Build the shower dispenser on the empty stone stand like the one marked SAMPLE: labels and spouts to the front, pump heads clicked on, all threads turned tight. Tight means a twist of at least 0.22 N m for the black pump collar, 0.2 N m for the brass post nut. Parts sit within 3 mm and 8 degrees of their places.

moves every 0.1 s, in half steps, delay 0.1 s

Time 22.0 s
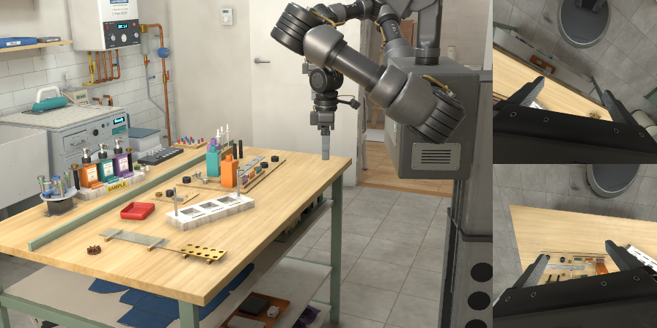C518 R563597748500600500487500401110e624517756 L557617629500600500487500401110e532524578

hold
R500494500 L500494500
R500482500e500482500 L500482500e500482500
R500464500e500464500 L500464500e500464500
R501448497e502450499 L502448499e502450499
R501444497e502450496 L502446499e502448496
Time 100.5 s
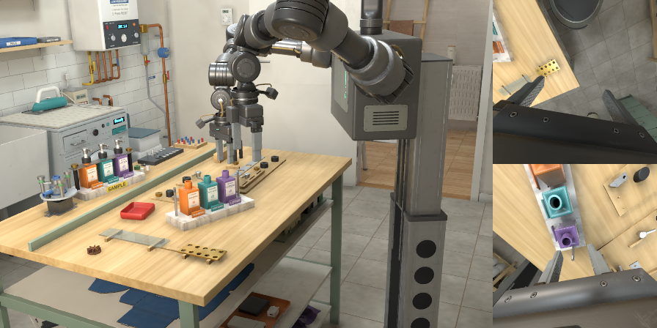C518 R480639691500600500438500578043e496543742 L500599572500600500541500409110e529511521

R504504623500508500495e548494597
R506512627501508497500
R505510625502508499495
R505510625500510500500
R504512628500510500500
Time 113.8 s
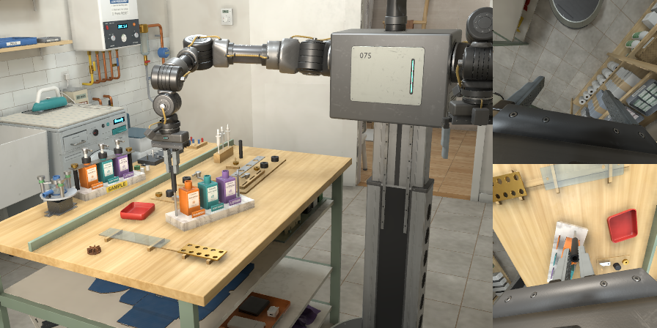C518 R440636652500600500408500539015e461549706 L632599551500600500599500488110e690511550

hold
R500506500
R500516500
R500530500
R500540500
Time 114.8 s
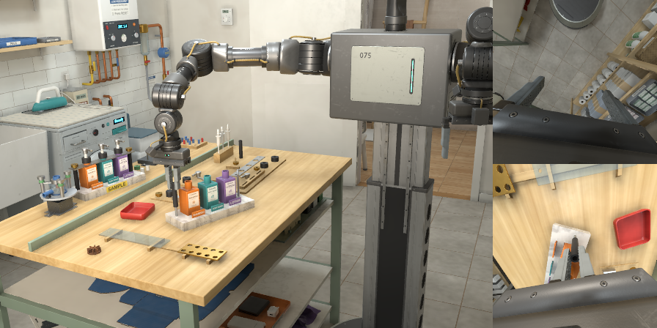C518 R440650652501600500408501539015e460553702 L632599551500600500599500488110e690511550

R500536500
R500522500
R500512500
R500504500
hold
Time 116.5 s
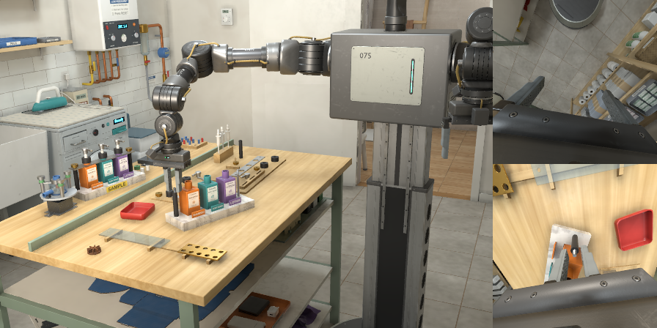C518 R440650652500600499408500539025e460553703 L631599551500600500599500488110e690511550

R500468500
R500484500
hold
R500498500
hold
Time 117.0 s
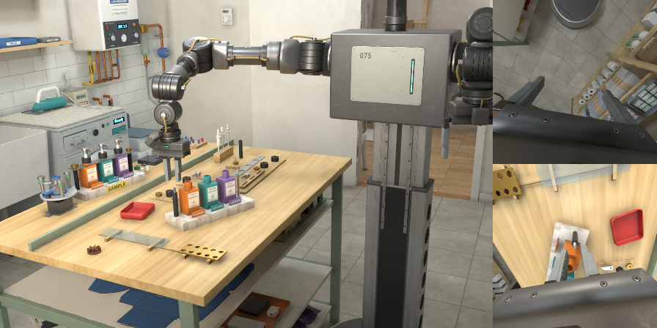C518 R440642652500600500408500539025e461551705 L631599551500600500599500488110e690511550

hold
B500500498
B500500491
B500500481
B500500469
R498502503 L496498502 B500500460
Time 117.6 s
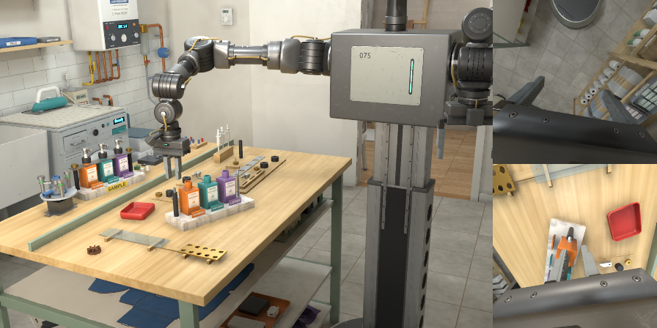C518 R440642658500600500409500542025e461551708 L627599551500600500599500485110e687511548

R498502506 B500500450
B500500443
L499500502 B500500436
B500500430
B500500424
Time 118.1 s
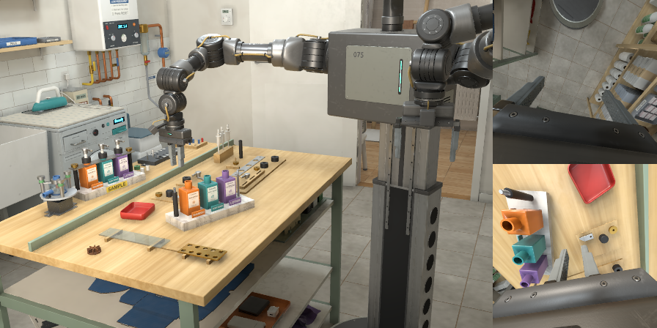C518 R439643695500600500420500560025e470551738 L601599552500600500594500465110e661511538

R499500502 B500500421
B500500418
L499500502 B500500418
R502498500 B500500417
B500500418
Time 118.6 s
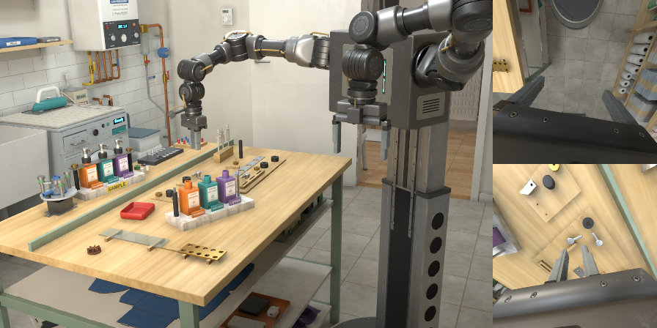C518 R452643748500600499440501580025e493551778 L565599563500600500580500439110e619511533

B500500422
B500500426
B500500432
B500500439
B500500446
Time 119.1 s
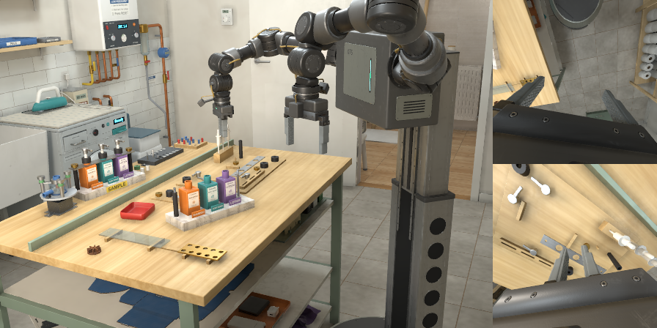C518 R477643791500600499464501593025e526551810 L536599583500600499560500420110e578511539

B500500454
R500498498 L502500498 B500500464
R499500496 B500500474
L501500496 B500500484
R496498495 L503500495
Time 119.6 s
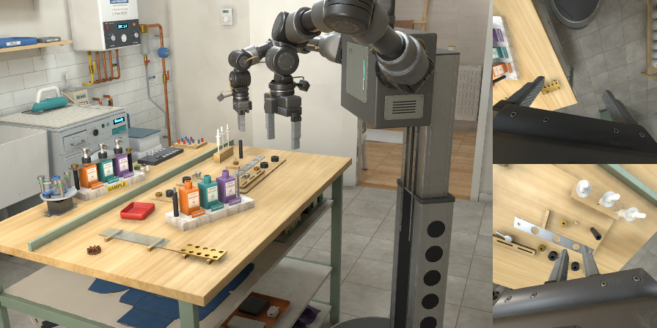C518 R493642809500600499477501597025e547551823 L524599595500600499549499413110e557511547

R497498497
L501500497
hold
hold
R499502504500500500507
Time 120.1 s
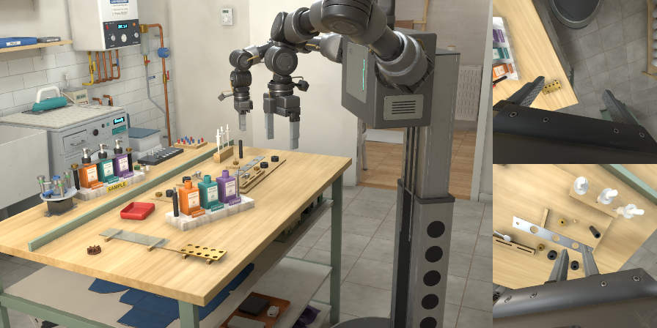C518 R494642809500600500478500598025e549551824 L523599595500600500548500412110e556511547

R498508513500502500500
R494518529500506500500
R490530549500510500500
R488540562500512500500
R488536556502510499500
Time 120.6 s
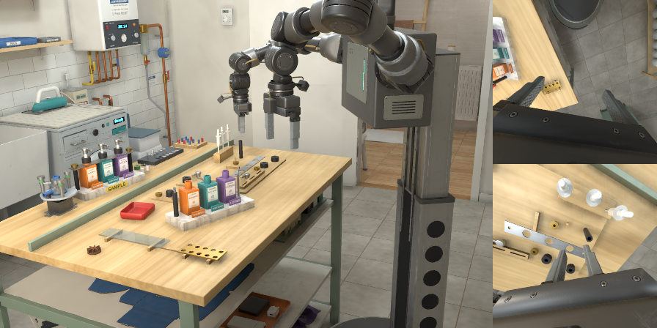C518 R493646815500600499482501598032e548552823 L523599595500600500548500412110e556511547

R491526540502508499500
R495512518
hold
hold
hold
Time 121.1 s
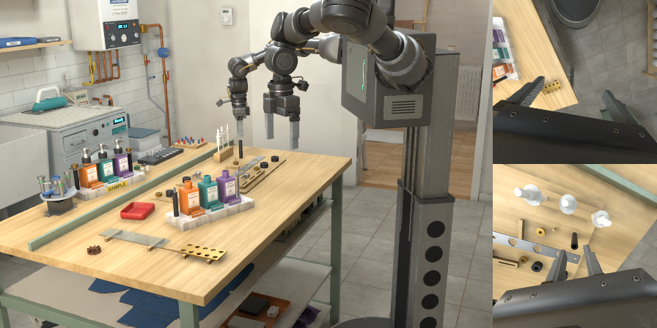C518 R491651823500600500487500599032e545555822 L523599596500600500548500412110e556511547

hold
R500508500
R500516500
R502530499
R500538500
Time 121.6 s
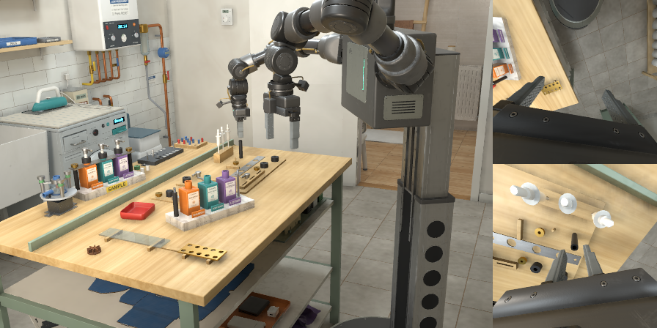C518 R491653823500600500487500599032e545556822 L523599596500600500548500412110e556511547

R500542500
R499538498
R500526500
R500514500499500503494
hold
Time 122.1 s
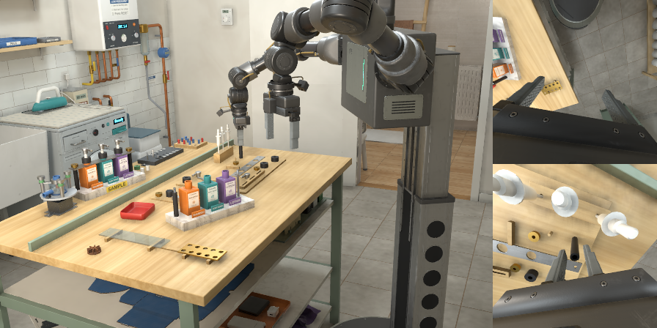C518 R491662823500600500487500599032e543560820 L523599596500600500548500412110e556511547

hold
R500498500500500500494
R500500500
R500500500500500500494
hold
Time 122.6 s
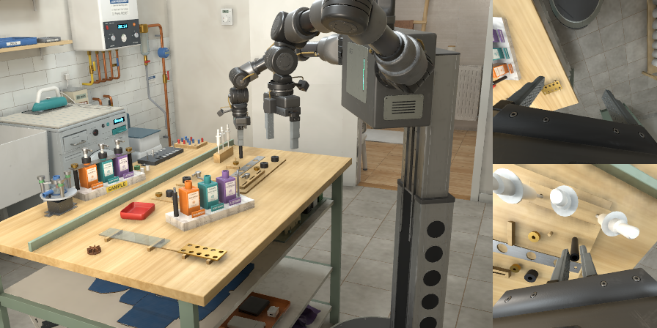C518 R491662823500600499487500599020e543560820 L523599596500600500548500412110e556511547

R500500500500500500495
hold
R500500500500500500495
R500500500500500500504
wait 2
R500490500
R502476499
R501456497
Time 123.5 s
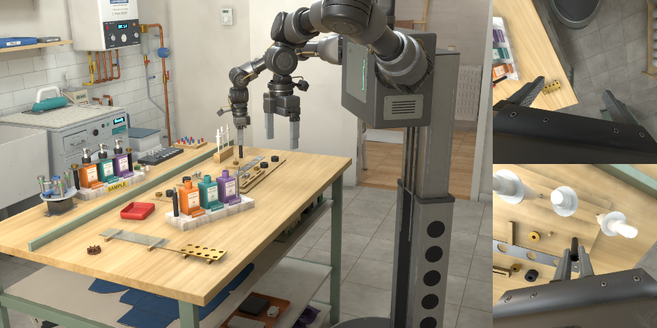C518 R491662823500600500487500599014e543560820 L523599596500600500548500412110e556511547

R501442489
R501438468500498500500
R500444446
R499456415501494497500e490474495
R498466392501494497500e476476484
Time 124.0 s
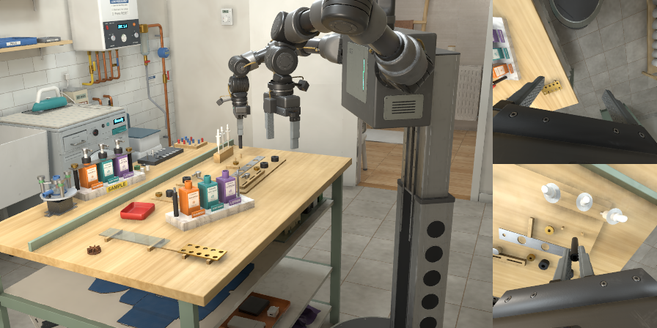C518 R491648816499600500486500599014e547555823 L523599596500600499548500412110e556511547

R500474379499492498500
R501476374498492501500
R500476372498492501500
R501476374499494498500
R499476375499494498500e440482447
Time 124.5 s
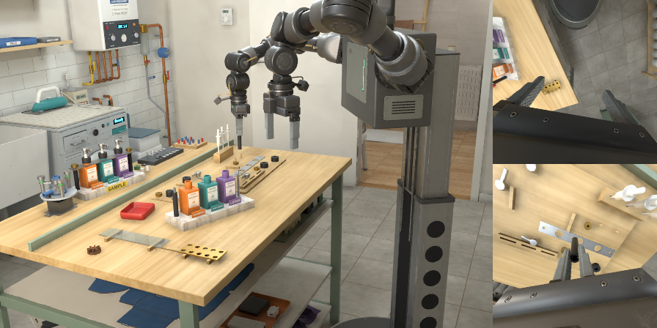C518 R491641786499600500480500598014e539550817 L523599596500600499548500412110e556511547

R498476373499492498500e438468442
R498476373500492500500e438462433
R501476374500492500500e438468427
R499476375500494500500
R499476375497494499500
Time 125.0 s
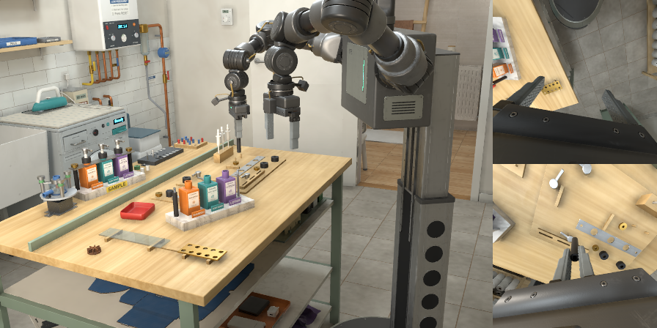C518 R491635754500600501474499596014e524544802 L523599595500600500548500412110e556511547

R499478375497492499500e445466402
R499476375500492500500e450462398
R499474375500492500500e455470395
R500476372500492500500e461482393
R499480375500494500500e466486391
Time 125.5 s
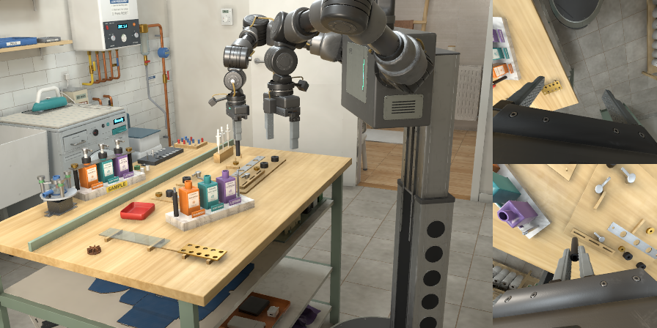C518 R490630723500600500468500595014e510537778 L523599595500600499548500412110e556511547

R500486377498494501500e473494391
R499500389498494501500e479502400
R501514408500494500500
R501520437500496500500
R500518465
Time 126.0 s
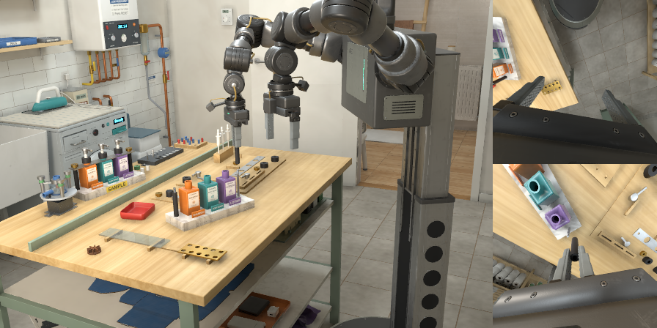C518 R490629695500600501463500593014e504536752 L523599595500600500548500412110e556511547

R498512488
hold
R501500502
hold
hold
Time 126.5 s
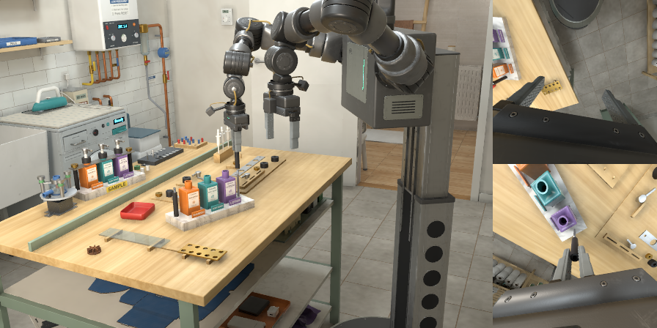C518 R490631693500600500462500593014e503538747 L523599596500600499548500412110e556511547

hold
hold
R501502502
R501506502
R502508499
R500508500
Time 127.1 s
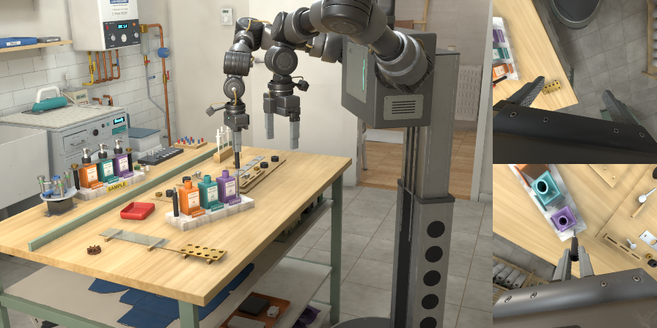C518 R490631692500600500462500593014e503538747 L523599596500600500548500412110e556511547

R500510500
R500510500
R500510500
R500510500
R500510500
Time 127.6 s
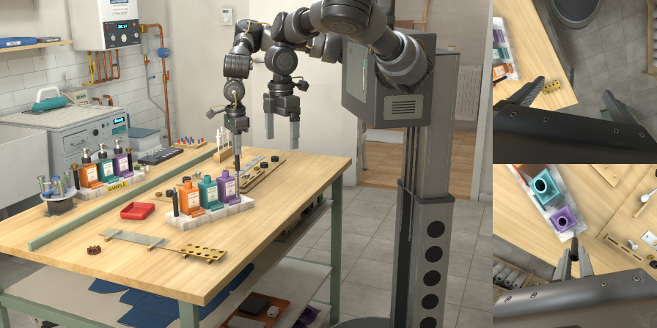C518 R490634692500600500462500593014e503540747 L523599595500600500548500412110e556511547

R500508500
R500506500
hold
hold
R502498499
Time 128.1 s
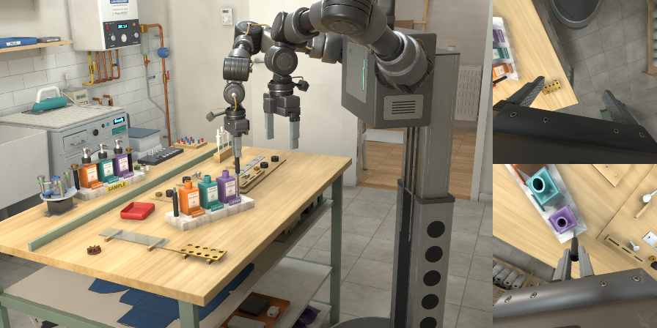C518 R490636693500600500462500593014e502542747 L523599595500600500548500412110e556511547

hold
R500502500
R500510500
R500524500
R500536500
R501546502
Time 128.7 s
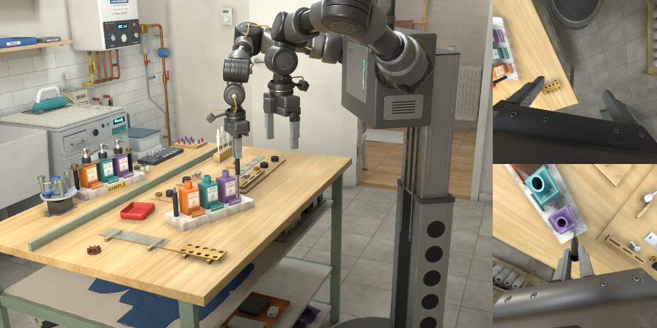C518 R490638692500600500462500593014e502543746 L523599595500600500548500412110e556511547

R501550502
R500552500
R500552500
R502550499
R500542500
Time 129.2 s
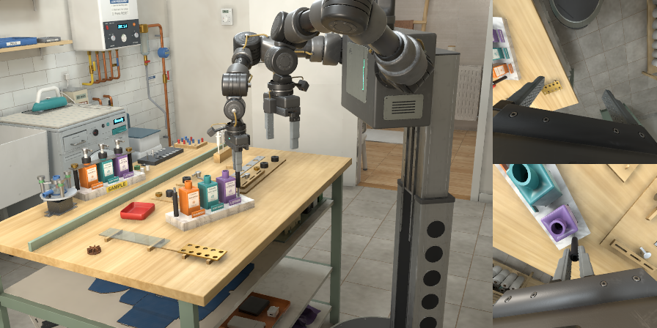C518 R490650692500600500462500593014e501552745 L523599596500600500548500412110e556511547

R500532500
R500518500
hold
R500500500
hold
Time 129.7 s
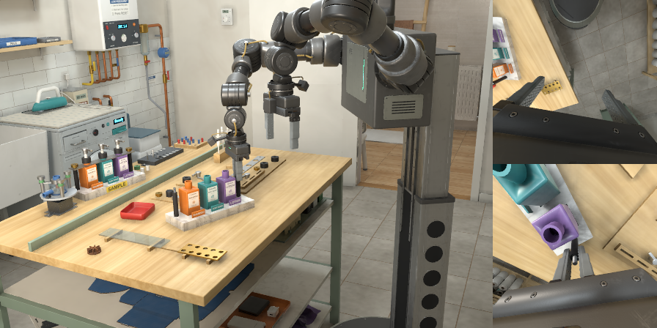C518 R490657692500600500462500593014e501557744 L523599596500600500548500412110e556511547

hold
R501500502500500500511
hold
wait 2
R500494500
R500484500
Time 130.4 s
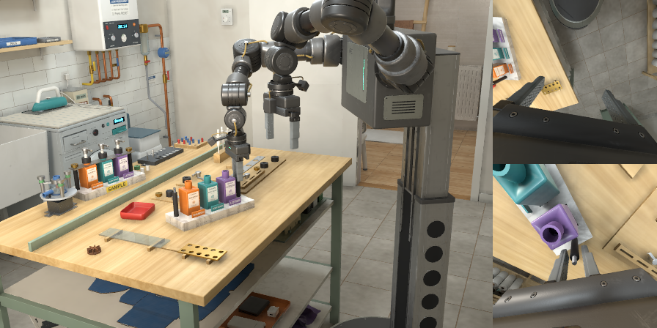C518 R490657693500600500462500593025e501557744 L523599596500600500548500412110e556511547

R500468500
R500448500e501458504
R502436508500498500523
R502434520500494500500
R506450546500490500500
